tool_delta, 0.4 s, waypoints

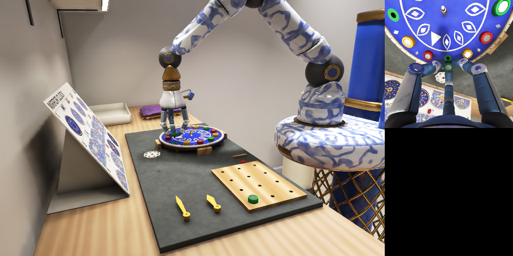R -75 273 847, -1 100 -1, 28 0 -96, 15, tips 0 -16 146, 13 7 146, -13 8 145. Base. Camera 1176, -1 29 96, 100 4 0

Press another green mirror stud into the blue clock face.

R500498519500500500527t500537470i458475454m541475455 B500500500
